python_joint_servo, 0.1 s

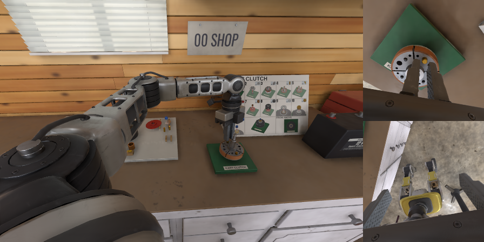R joints 137 27 -84 87 -46 116 -107, 326 -103 433, 0 0 -100, 0 -100 0, 110. L joints 88 48 -88 78 96 -87 113, 518 275 91, -2 -15 -99, 99 -11 0, 13. Torso joints 450. Base. Head 50 33. Camera 97 68 444, 54 64 -54, 77 -64 0
right.servo_j([2.387, 0.477, -1.470, 1.522, -0.802, 2.019, -1.874])
right.gripper.move(0.110)
left.servo_j([1.534, 0.846, -1.533, 1.367, 1.683, -1.519, 1.979])
left.gripper.move(0.013)
torso.move(0.450)
base.move(0.000, 0.000, 0.000)
head.move(0.873, 0.575)

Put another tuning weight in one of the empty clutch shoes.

right.servo_j([2.389, 0.477, -1.473, 1.521, -0.801, 2.017, -1.876])
left.servo_j([1.619, 0.849, -1.537, 1.358, 1.727, -1.592, 1.962])
